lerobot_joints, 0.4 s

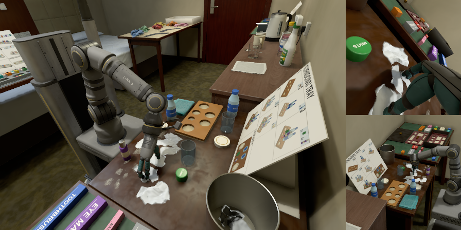R joints 18 4 17 117 -44 62 106, 417 -116 12, 1 0 -100, 9 -100 0, 74, tips 12 -5 105, 17 81 107, 4 83 105. Torso joints 269. Base. Camera 687 -379 481, -44 69 -58, 86 50 -7
{"j1.pos": 18.5, "j2.pos": 3.8, "j3.pos": 17.0, "j4.pos": 117.0, "j5.pos": -43.9, "j6.pos": 62.5, "j7.pos": 105.8, "grip.pos": 92, "thumb_x.pos": 12.3, "thumb_y.pos": -4.7, "thumb_z.pos": 104.7, "index_x.pos": 17.1, "index_y.pos": 80.8, "index_z.pos": 106.7, "middle_x.pos": 3.7, "middle_y.pos": 83.4, "middle_z.pos": 105.1, "t1.pos": 268.6, "forward.pos": 0.0, "left.pos": 0.0, "turn_left.pos": 0.0}

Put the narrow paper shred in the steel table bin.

{"j1.pos": 18.5, "j2.pos": 3.9, "j3.pos": 17.0, "j4.pos": 117.0, "j5.pos": -43.9, "j6.pos": 62.4, "j7.pos": 105.7, "grip.pos": 74, "thumb_x.pos": 12.3, "thumb_y.pos": 5.7, "thumb_z.pos": 104.7, "index_x.pos": 17.3, "index_y.pos": 76.0, "index_z.pos": 105.6, "middle_x.pos": 3.7, "middle_y.pos": 78.1, "middle_z.pos": 105.1, "t1.pos": 268.6, "forward.pos": 0.0, "left.pos": -0.1, "turn_left.pos": 0.0}
